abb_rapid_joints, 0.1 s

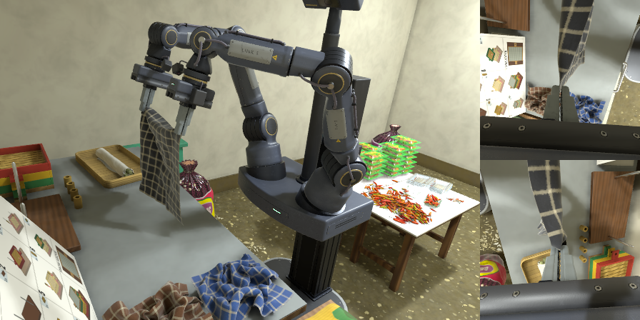R joints -9 15 5 76 -25 76 -77, 521 -227 1111, 30 1 -95, 95 1 30, 2. L joints -22 33 25 66 -40 85 -45, 521 14 1112, 30 0 -95, -95 -1 -30, 2. Torso joints 445. Base. Camera 904 759 1390, -57 -72 -39, -80 59 7
T_ROB_R: MoveAbsJ [-8.6,15.4,5.4,76.2,-24.8,76.2,-76.6], vmax, fine, tool0;
T_ROB_R: g_MoveTo 1.8;
T_ROB_L: MoveAbsJ [-22.3,33.3,24.7,66.3,-40.0,84.8,-45.0], vmax, fine, tool0;
T_ROB_L: g_MoveTo 2.0;
Set_torso [445.5];
Set_base [0.0,0.0,0.0];

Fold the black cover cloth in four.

T_ROB_R: MoveAbsJ [-7.7,18.5,5.1,72.9,-25.3,73.0,-77.7], vmax, fine, tool0;
T_ROB_R: g_MoveTo 2.9;
T_ROB_L: MoveAbsJ [-22.5,36.4,23.6,62.3,-42.5,82.6,-46.5], vmax, fine, tool0;
T_ROB_L: g_MoveTo 1.2;
Set_base [0.1,-0.1,0.0];
